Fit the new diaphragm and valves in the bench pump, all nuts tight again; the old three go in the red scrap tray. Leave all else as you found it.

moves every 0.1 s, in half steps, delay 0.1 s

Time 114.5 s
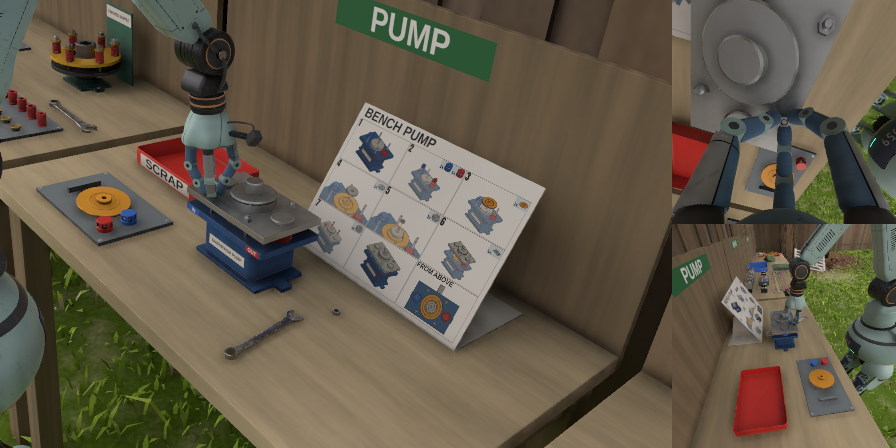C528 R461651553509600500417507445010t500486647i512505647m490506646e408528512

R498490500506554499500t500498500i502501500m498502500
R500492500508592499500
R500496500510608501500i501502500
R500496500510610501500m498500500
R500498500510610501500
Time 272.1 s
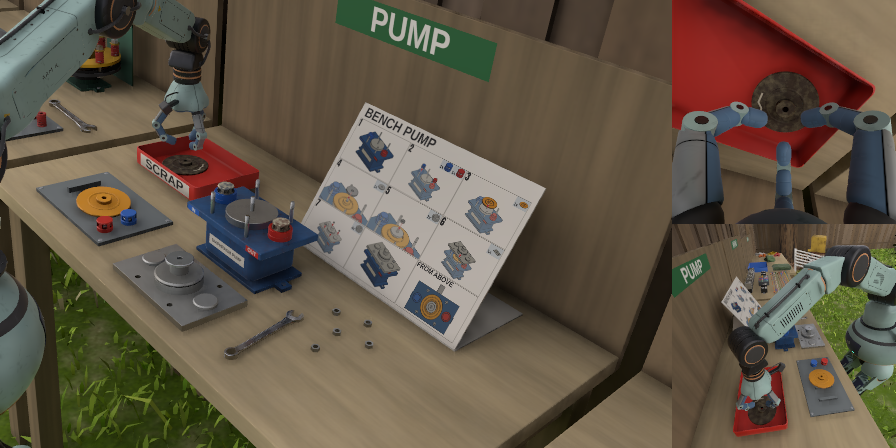C528 R434666644500600501438500578041t500472632i525514632m475514633e410574567

R525422439498514500500
R529434424498514502500
R532450416498514502500
R535462409500514500500
R537470405498514500500
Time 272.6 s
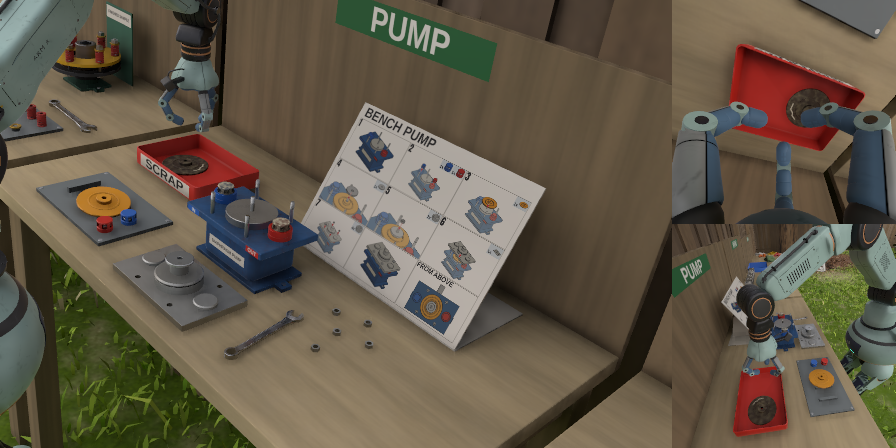C528 R442652624500600501448499585041t500472632i525514632m475514633e412553550

R537476403498514500500
R537484403498514500500
R538490401498514500500
R539494403498514500500
R539496403498514500500
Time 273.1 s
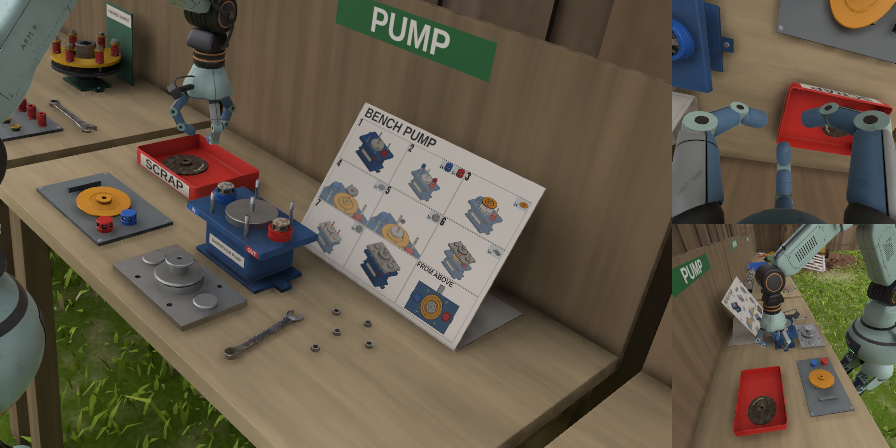C528 R454647595500600500461499592041t500472632i525514632m475514633e413540534

R536498401498514500500
R538500401500514500500
R537508405500514498500
R534518413498512498500
R524530435498512500500
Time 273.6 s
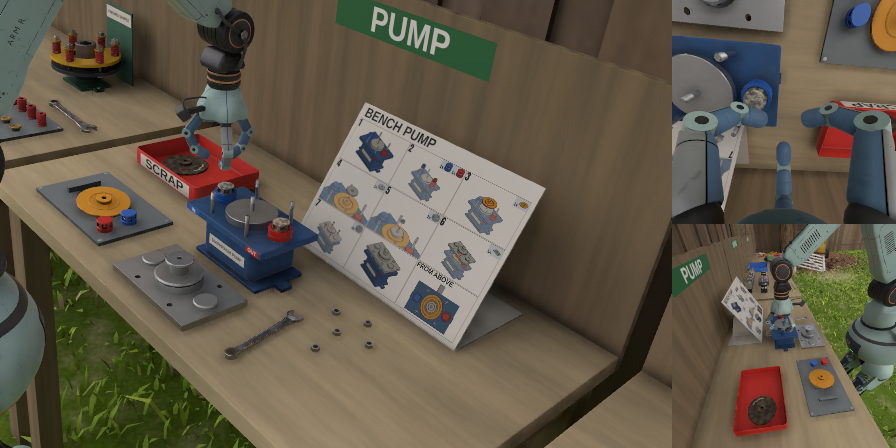C528 R464650570500600501473499596041t500472632i525514632m475514633e414534521

R514540466498510500500
R507540487498506500500
R502532498
R500520500
hold
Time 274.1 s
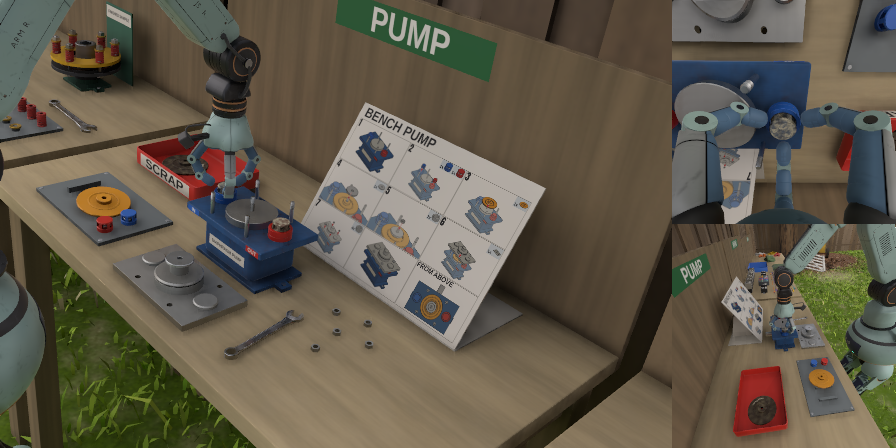C528 R465658567500600500476500597041t500472632i525514632m475514633e418537523

hold
hold
Rt500505500i496498500m504498500
hold
Rm505498500
Rt500503500i496498500m504498500
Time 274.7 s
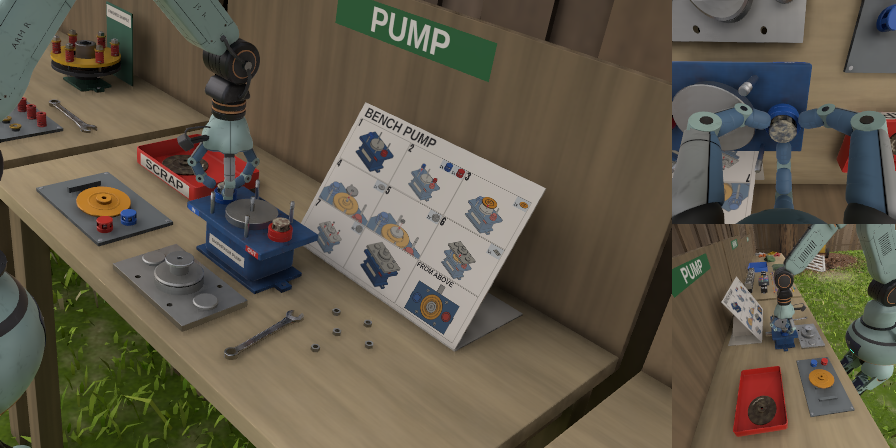C528 R465658567500600500476500597033t500476632i522512632m479512633e418537523

Ri496498500m504498500
Rt500503500i496498500m504497500
Rt500498500i496498500m500500499
Ri496498501m499500500
Rt500500499i499500500m501499499
Rt500504498i497498497m506497497
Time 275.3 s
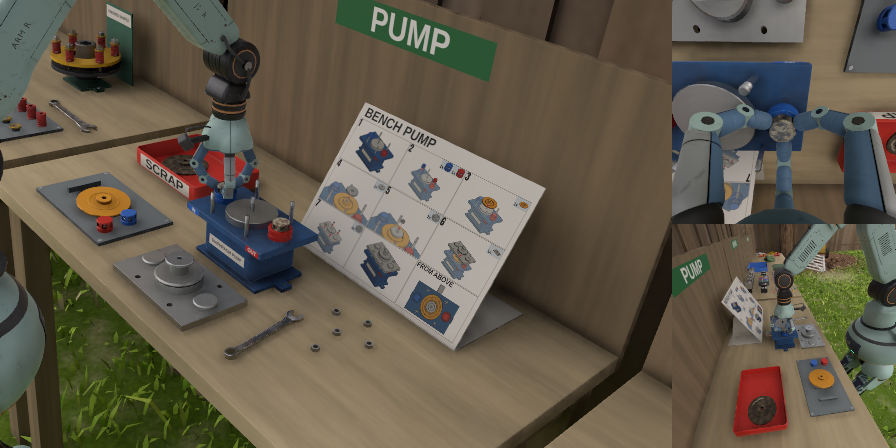C528 R465658567500600500476500597028t500476633i517510633m480511633e418537523

R500502500t500507497i494496495m510495495
hold
hold
Ri494497497
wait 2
R500488500
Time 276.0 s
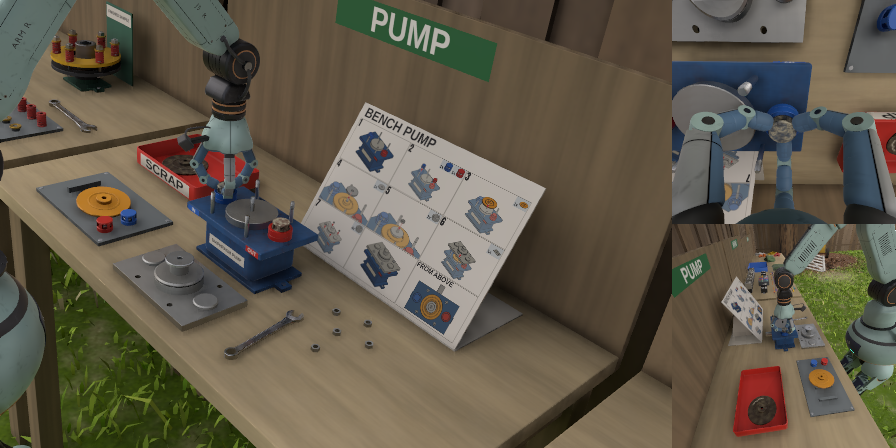C528 R465658567500600500476500597025t500478632i516509631m482511632e418537523

R500476500
R498470502500504500500
R497468508500510500500
R496466531500514500500
R489468556500516500500
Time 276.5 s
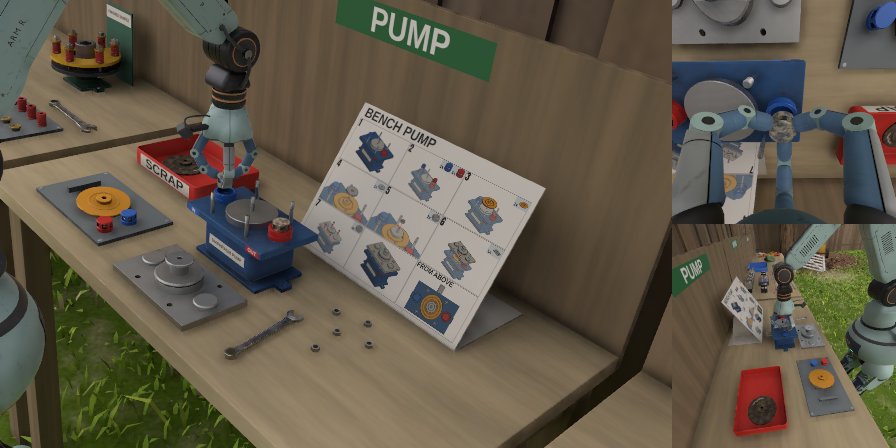C528 R465650570500600500482500598025t500478632i517509632m482511632e415535521

R484480581500518500500
R482492599500520500500
R480502605500518500500i493497497m508494496
R479506607502518500500t500506497i492497496m509494495
R479512605502518500500t500507497i491496495m510493494
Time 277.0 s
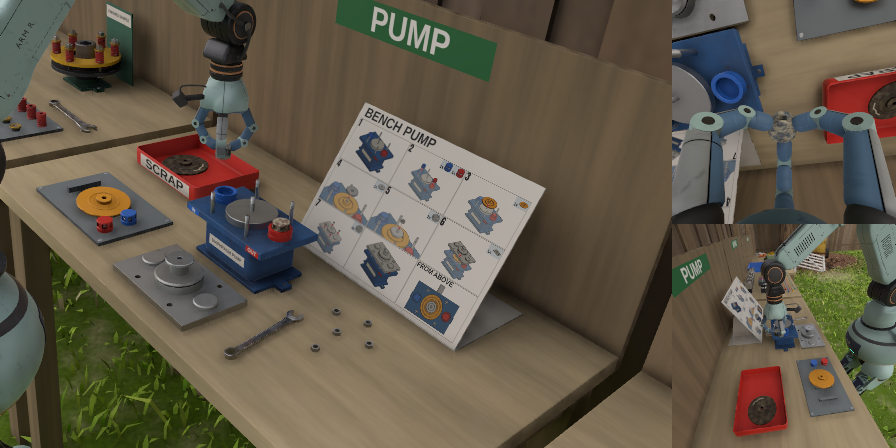C528 R459648596500600499500501600025t500478632i516509632m482510632e416542534

R480520603502518500500t500507496m511493493
R480532601502518500500
R482544597502518500500
R486560580502518500500
R489572562502518500500
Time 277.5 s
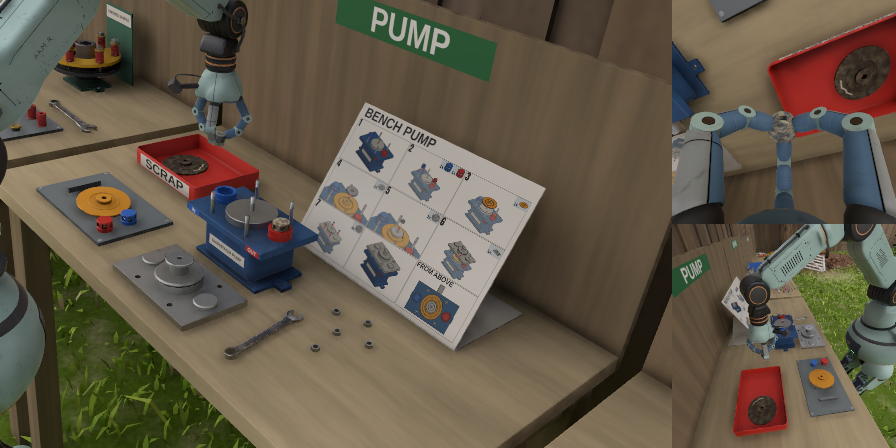C528 R454658622500600499517501599024t500479632i516509632m482510632e418558552

R493570539502518502500
R498556518502516500500
R498532504502510500500t500506497i493497496m509494494
Rt500504498i494498497m508495495
hold
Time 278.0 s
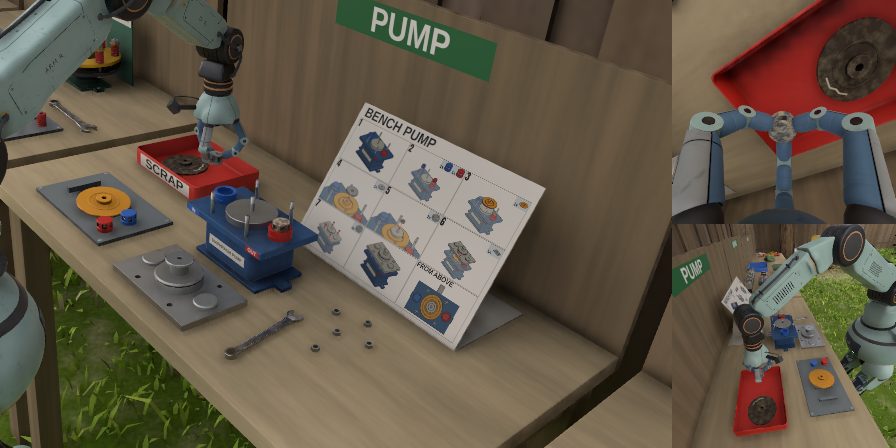C528 R452670627500600500528500596025t500479632i516510632m482510632e419567558

R502500500
R502504500
R499518494
R497536490
R497544492
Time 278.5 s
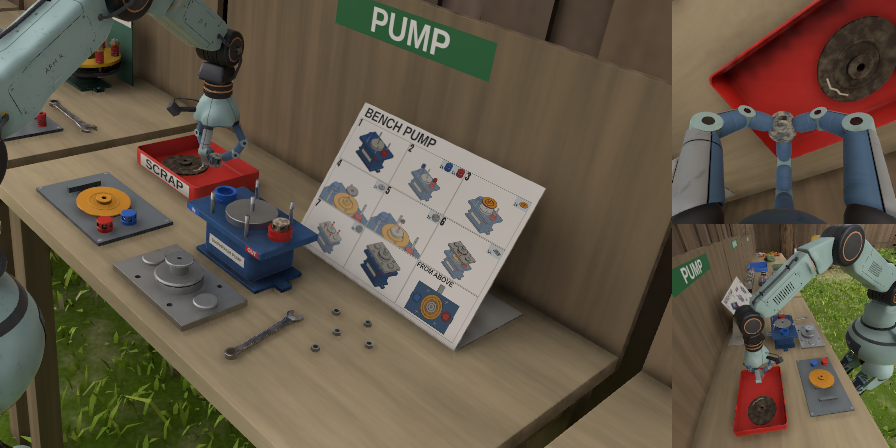C528 R452674626500600500528500596025t500479632i516510632m482510632e419568558

R500540498
R500530500
R500520500
R500516500
R500514500
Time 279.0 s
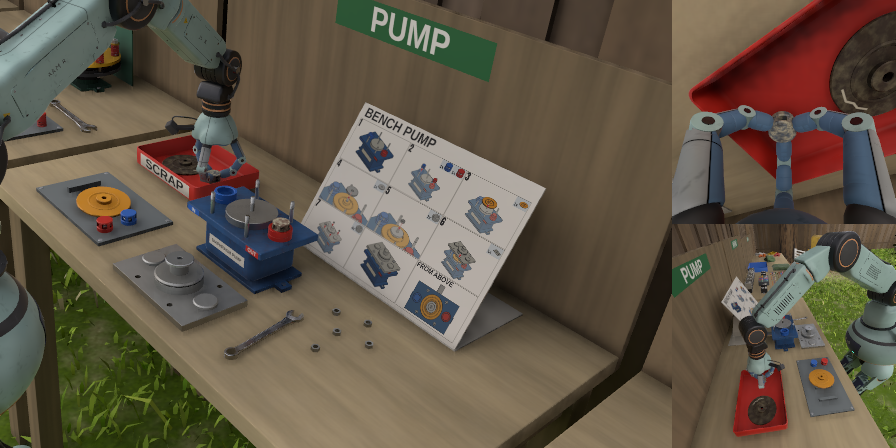C528 R452682626500600500528500596025t500479632i516510632m482510632e420571560

hold
R500502500
hold
hold
Rt500504498i496498498m506496496
Rt500501499i499499499m502499499
